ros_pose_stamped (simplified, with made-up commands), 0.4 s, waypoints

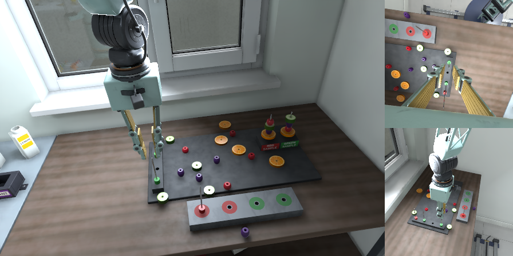R 632 -41 179, 0 -1 -100, -53 85 0, 28. Base. Camera 218 -412 659, 69 38 -61, 43 -90 -7
pose: {position: {x: 0.6316, y: -0.0408, z: 0.1791}, orientation: {x: 0.277, y: -0.961, z: 0.003, w: 0.001}}
gripper: {position: 0.0283}
base: {forward: 0.0000, left: 0.0000, turn_left: 0.000}

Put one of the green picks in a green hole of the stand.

pose: {position: {x: 0.6312, y: -0.0402, z: 0.0621}, orientation: {x: 0.277, y: -0.961, z: 0.000, w: -0.001}}
